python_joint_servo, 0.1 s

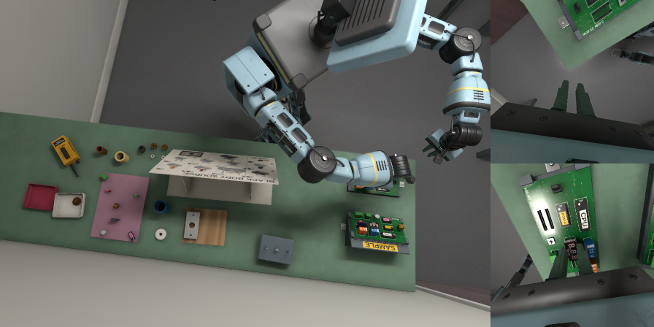R joints 110 2 -109 66 -81 73 14, 540 12 57, 0 0 -100, 74 -67 0, 18. L joints 111 34 -97 78 -87 84 -43, 578 225 125, 0 -1 -100, -100 -6 0, 15. Torso joints 465. Base. Camera 423 -543 1302, -18 13 -97, 58 81 0
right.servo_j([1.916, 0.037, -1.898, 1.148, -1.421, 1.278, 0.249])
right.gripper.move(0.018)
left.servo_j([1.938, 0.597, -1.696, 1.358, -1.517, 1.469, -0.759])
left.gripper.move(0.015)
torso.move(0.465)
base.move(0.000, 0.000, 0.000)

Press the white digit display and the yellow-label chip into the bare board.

right.servo_j([1.899, 0.031, -1.904, 1.136, -1.429, 1.264, 0.255])
right.gripper.move(0.000)
left.servo_j([1.937, 0.597, -1.696, 1.357, -1.517, 1.469, -0.760])
